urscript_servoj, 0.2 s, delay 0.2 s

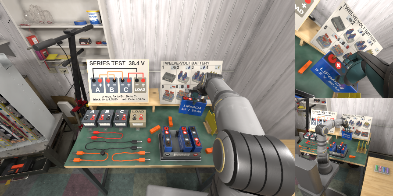R joints -30 9 -37 97 8 39 -4, 541 -24 254, 0 0 -100, 100 -10 0, 30, tips 12 17 104, 17 60 105, 3 60 105. Torso joints 568. Base. Camera 25 169 689, 75 9 -65, 12 -99 0
servoj([-0.5163, 0.1496, -0.6463, 1.6936, 0.1413, 0.6848, -0.0760])
rq_move(159)
set_thumb([0.012, 0.017, 0.104])
set_index([0.017, 0.060, 0.105])
set_middle([0.003, 0.060, 0.105])
set_torso([0.568])
set_base([0.000, 0.000, 0.0000])

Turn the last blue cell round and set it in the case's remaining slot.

servoj([-0.3506, 0.0692, -0.5591, 1.7238, 0.5592, 0.9076, -0.9350])
rq_move(207)
set_thumb([0.015, 0.045, 0.095])
set_index([0.017, 0.042, 0.099])
set_middle([0.003, 0.051, 0.101])
set_base([0.000, 0.000, -0.0001])
